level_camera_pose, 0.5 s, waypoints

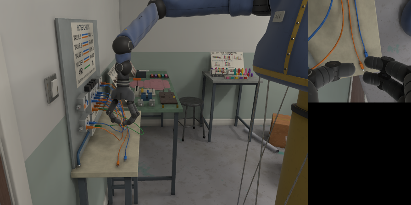R -144 452 1021, -3 99 -16, 97 -1 -26, 13, tips 0 -19 158, 15 17 160, -15 17 160. Base. Camera 606, 0 32 95, 100 -1 0
R464613505497599484597499474013t500500500i500500500m500500500 B500500500

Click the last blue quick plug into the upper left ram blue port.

R467640495501599483600499503014m500501500
